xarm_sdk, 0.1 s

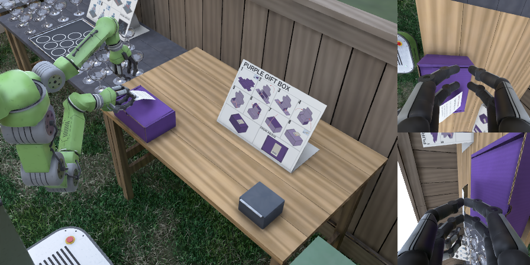R 568 78 947, 94 -1 -34, -34 0 -94, 0, tips 19 -5 145, 18 5 145, -18 5 145, -18 -5 145. L 651 208 950, 20 -9 -97, 98 9 20, 15, tips 19 15 146, 18 -15 146, -18 -15 146, -18 15 147. Base. Camera -140 -1117 2033, 49 53 -69, 74 -68 0
right.set_servo_cartesian([568.2, 78.4, 947.4, -110.0, -0.4, -90.5])
right.set_gripper_position(0)
right.move_thumb(18.7, -4.5, 145.2)
right.move_index(18.4, 5.3, 145.5)
right.move_middle(-18.4, 4.9, 145.4)
right.move_ring(-18.4, -5.0, 145.3)
left.set_servo_cartesian([651.4, 208.3, 949.6, 168.6, 6.1, 93.9])
left.set_gripper_position(99)
left.move_thumb(18.6, 15.5, 146.3)
left.move_index(18.4, -15.3, 146.1)
left.move_middle(-18.4, -15.1, 146.5)
left.move_ring(-18.4, 15.1, 146.7)
base.move(0.0, 0.0, 0.0)

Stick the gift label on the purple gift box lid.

right.set_servo_cartesian([573.4, 79.5, 940.8, -109.7, -0.1, -90.5])
right.move_thumb(18.7, 17.4, 131.2)
right.move_index(18.4, -27.1, 123.1)
right.move_middle(-18.4, -28.4, 122.3)
right.move_ring(-18.4, 27.1, 123.3)
left.set_servo_cartesian([656.9, 187.6, 947.6, 168.3, 5.1, 93.3])
left.set_gripper_position(100)
left.move_thumb(18.6, 15.2, 146.4)
left.move_index(18.4, -14.7, 146.0)
left.move_middle(-18.4, -15.1, 146.4)
left.move_ring(-18.4, 15.0, 146.7)
base.move(0.0, -0.2, 0.0)
